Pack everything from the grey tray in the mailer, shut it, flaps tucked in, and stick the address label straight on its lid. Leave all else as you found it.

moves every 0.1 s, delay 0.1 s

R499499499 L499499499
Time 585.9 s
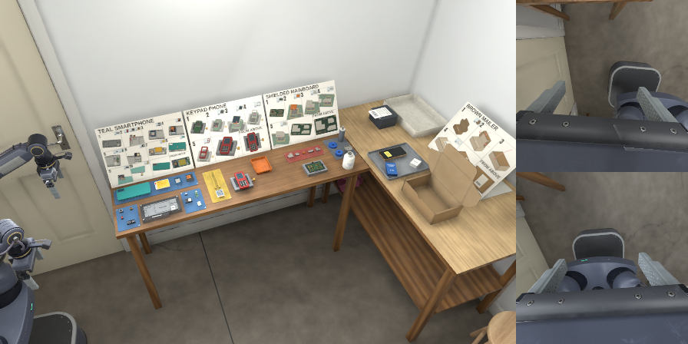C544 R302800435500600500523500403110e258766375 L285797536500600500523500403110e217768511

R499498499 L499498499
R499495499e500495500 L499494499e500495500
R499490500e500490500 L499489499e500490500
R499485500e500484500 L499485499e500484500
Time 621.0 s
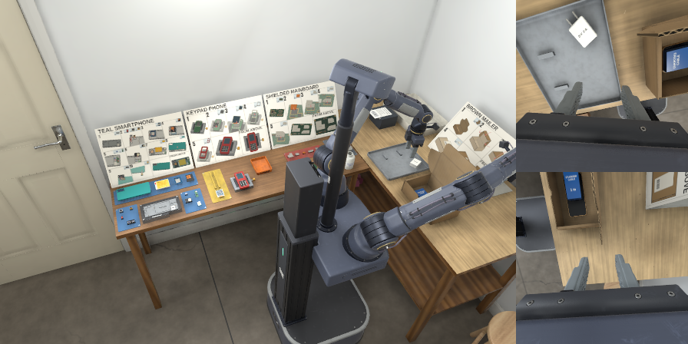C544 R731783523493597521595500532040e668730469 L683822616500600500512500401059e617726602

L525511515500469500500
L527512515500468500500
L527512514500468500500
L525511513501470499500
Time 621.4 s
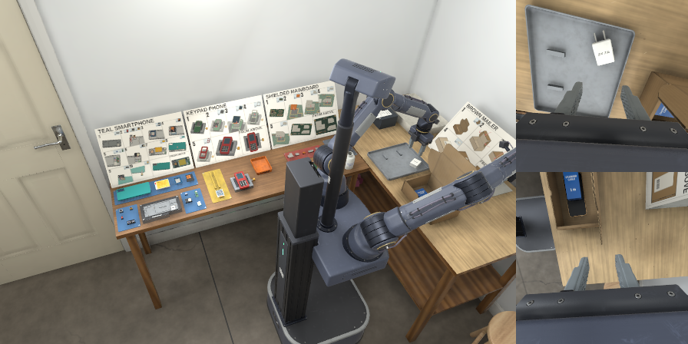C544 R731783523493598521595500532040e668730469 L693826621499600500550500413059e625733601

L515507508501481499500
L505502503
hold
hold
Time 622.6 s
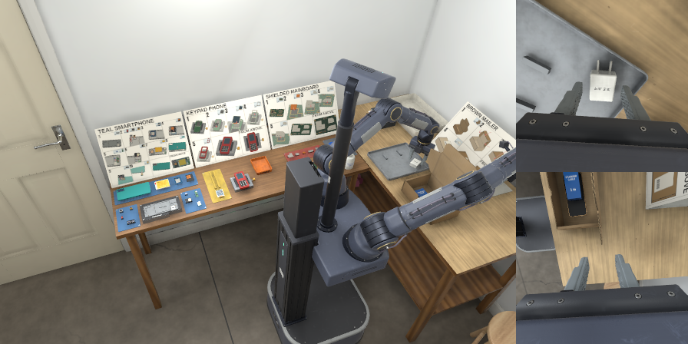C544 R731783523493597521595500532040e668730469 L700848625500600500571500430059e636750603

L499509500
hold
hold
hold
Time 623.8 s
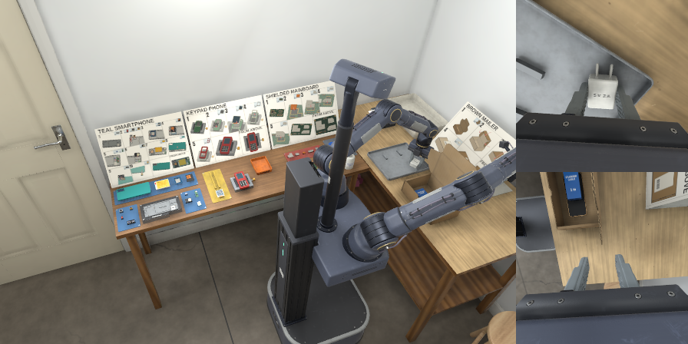C544 R731783523493597521595500532040e668730469 L700852625500600500571500430039e637751603

L499499500500500500490
L499497499500500500490
L499486499
L498472499500501499500
L489460498500507499500
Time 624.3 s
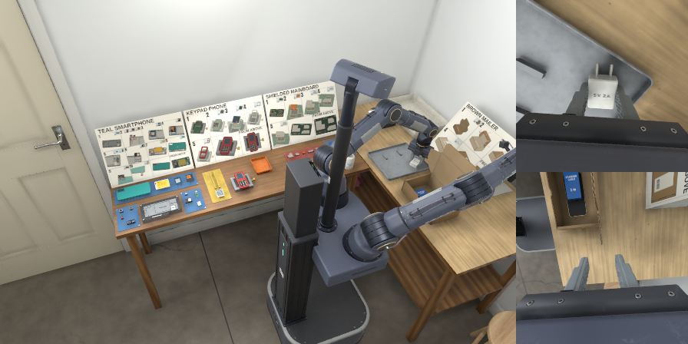C544 R731783523493597521595500532040e668730469 L700848625500600500571500430039e635748603

L477457496500514500500
L466461494500523501500
L460467491500529501500
L464473483500532500500
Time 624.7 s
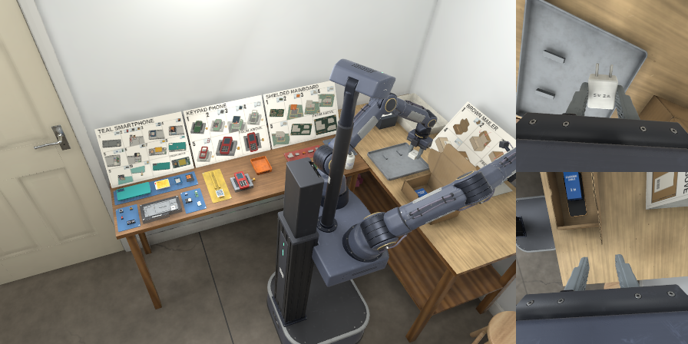C544 R731783523493597521595500532040e668730469 L690832624500600500552500415039e622732604

L474480474500532500500
L489488463500532501500
L501495454500533501500
L510500447500534501500
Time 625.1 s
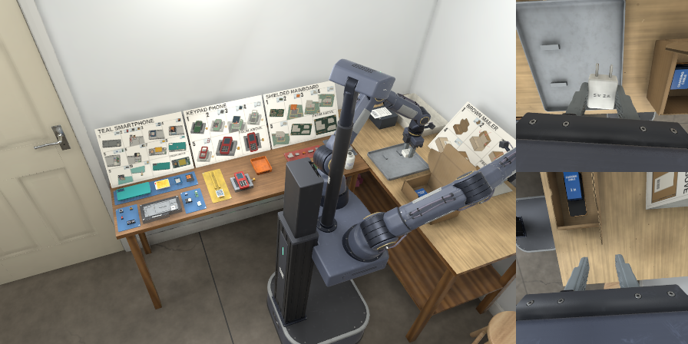C544 R731783523493597521595500532040e668730469 L682825612500600500509500400039e616724601

L513503445500533500500
L514503444500533500500
L515503443499533500500
L515503444499533500500
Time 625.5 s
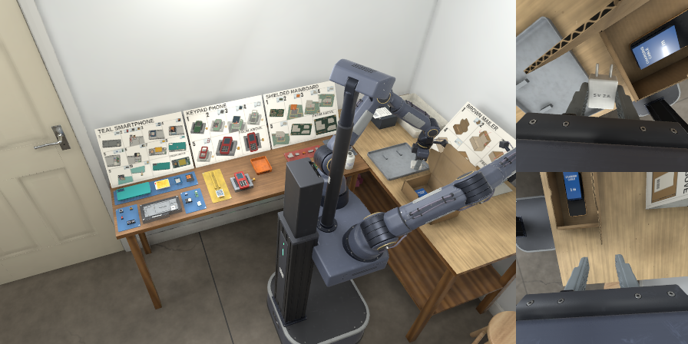C544 R731783523493598521595500532040e668730469 L687826589500600500461500408039e622726595

L515503443500533500500
L516503442500533499500
L515503444500532499500
L515503444500533499500
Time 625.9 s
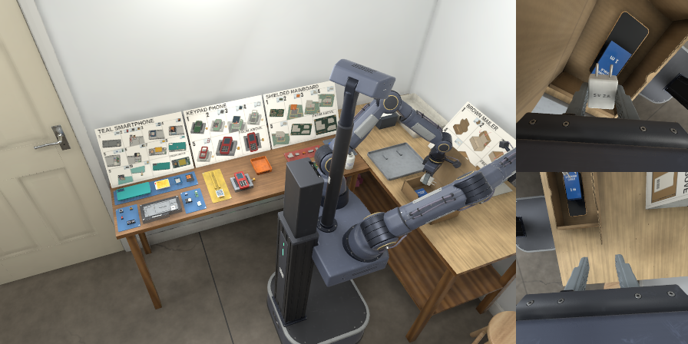C544 R731783523493597521595500532040e668730469 L693828569500600500428500431039e628729590

L514503448500531500500
L508502466500520500500
L502500488
L499499500499501499500
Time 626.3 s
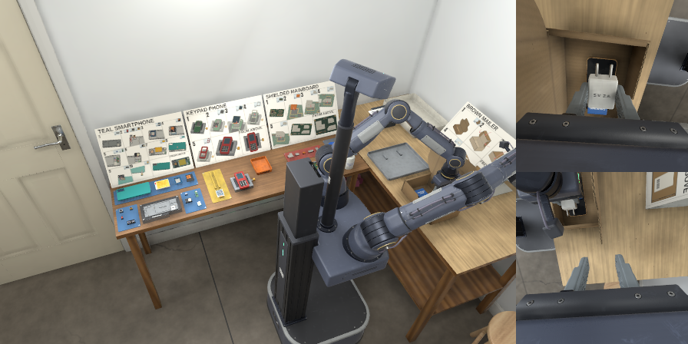C544 R731783523493597521595500532040e668730469 L699829548500600500406500466039e636735581

hold
hold
L499512501
L499525501
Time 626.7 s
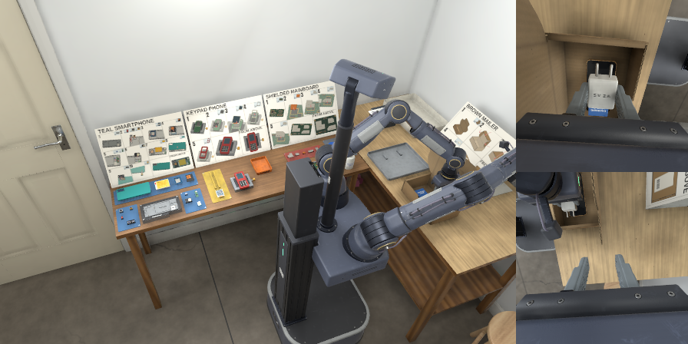C544 R731783523493597521595500532040e668730469 L699829548500600499406500467039e637735581

L499533501
L499531501501499500500
L499528501
L499522501
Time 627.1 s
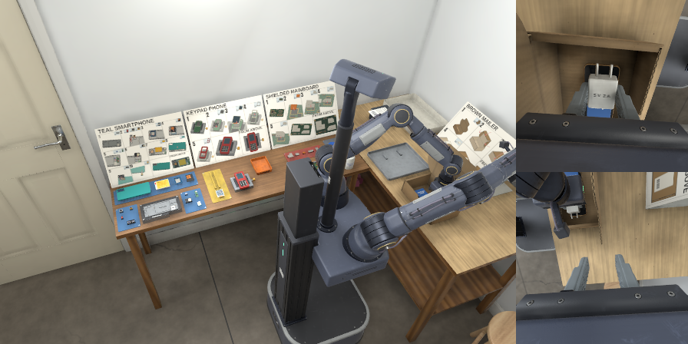C544 R731783523493597521595500532040e668730469 L698843549500600500406500466039e641741580

L499516501
L498513501
L499507500
hold
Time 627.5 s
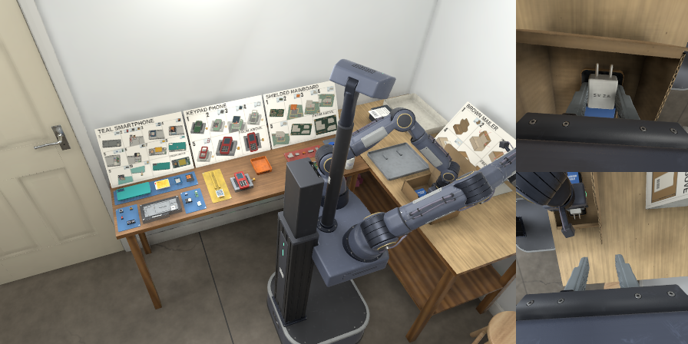C544 R731783523493597521595500532040e668730469 L698850549500600500406500466039e643744580

L499500500
hold
L499500500500500500510
hold
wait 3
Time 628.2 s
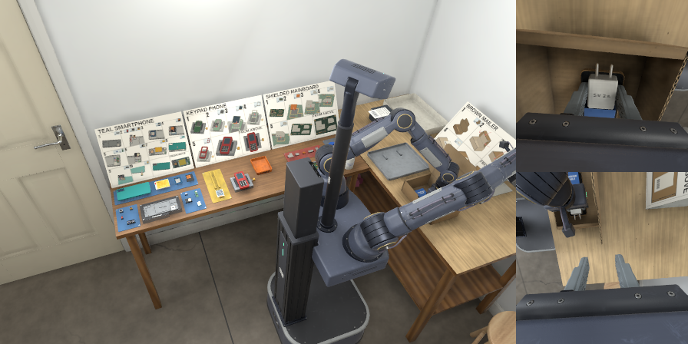C544 R731783523493597521595500532040e668730469 L699850549500600500406500466049e643744580

hold
L499497500
L499487500
L499474500
L498460502e488483508
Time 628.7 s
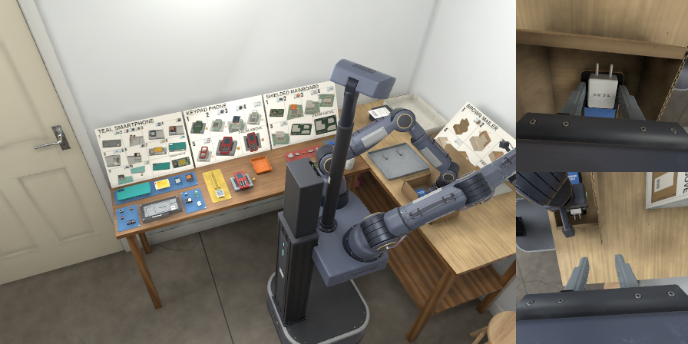C544 R731783523493597521595500532040e668730469 L699846549500600500406500466049e641742580

L497453505
L496452514498500500500
L493455522497500499500
L491458531496500499500
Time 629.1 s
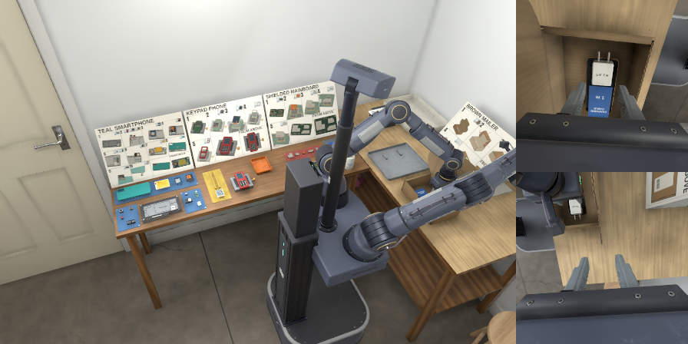C544 R731783523493597521595500532040e668730469 L698828553500600499406500466049e633732586

L490459534495500499500
L490460536495500499500
L490459536496500498500
L490461535496500498500
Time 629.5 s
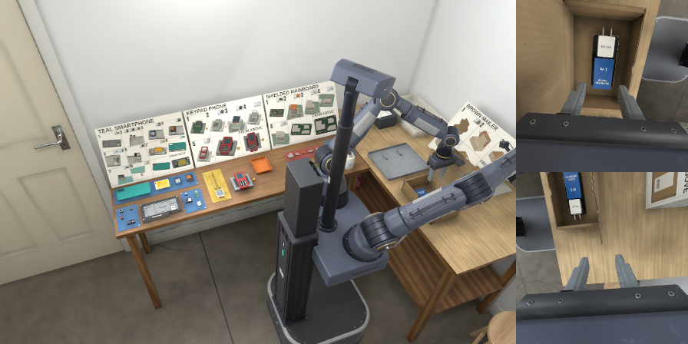C544 R731783523493597521595500532040e668730469 L694811567502600492406499466049e621725596

L490461535496500498500
L493464537495500499500
L498469537495500499500
L508480539496500499500
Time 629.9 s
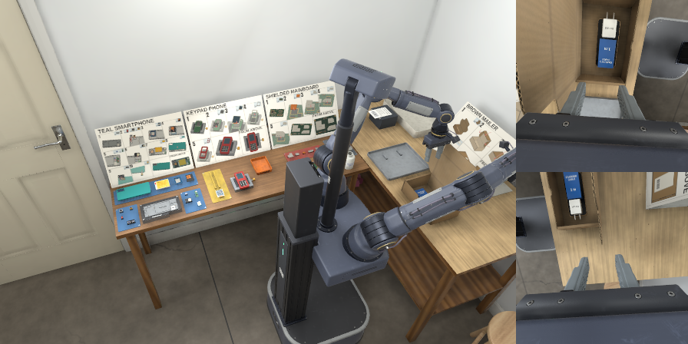C544 R731783523493597521595500532040e668730469 L691796581505599486406500466049e612722602

L516490540497500499500
L523500541496500499500
L525505540497500498500
L516505526498500499500
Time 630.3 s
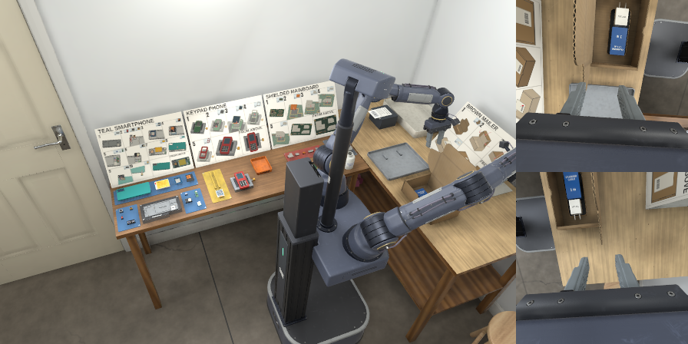C544 R731783523493597521595500532040e668730469 L699792598506598480406499466049e618730607

L506502509
hold
hold
hold
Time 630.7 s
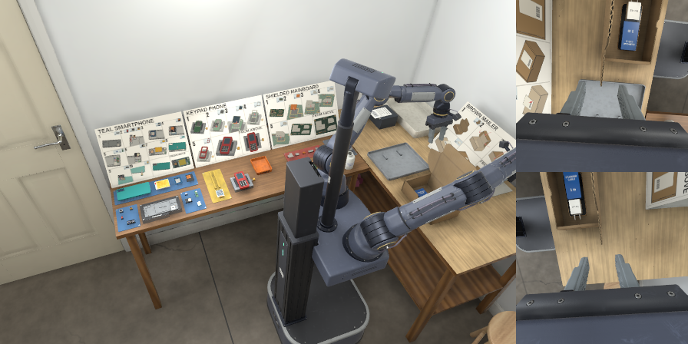C544 R731783523493597521595500532040e668730469 L702794603507597479406499466049e620732608

L499499500
R497508503 L499503499
R494524510 L500510497
R492536516500499500500 L501516495500500499500
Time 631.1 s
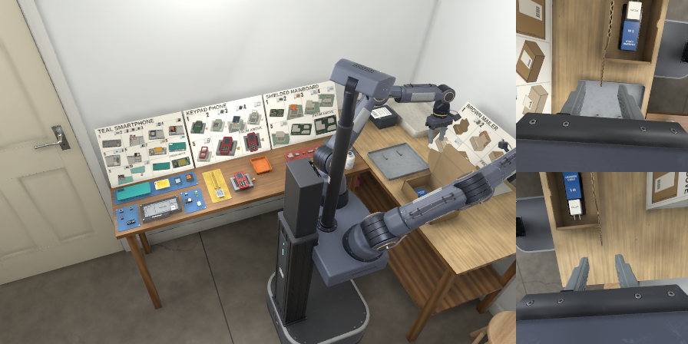C544 R730788525493597521595500532040e668730469 L702795603507598479406499466049e620732608

R492540518 L501517495
R493537516500499500500 L500517495
R494531511 L500518495
R496524507 L501519495
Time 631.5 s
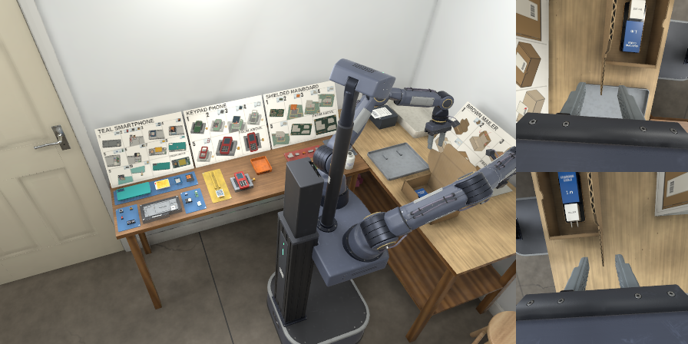C544 R728802531492598521594500533040e670733471 L703802601508597479406500466049e620733608

R497521505 L501519495
R498515503 L500515496
R498507501 L499507498
hold
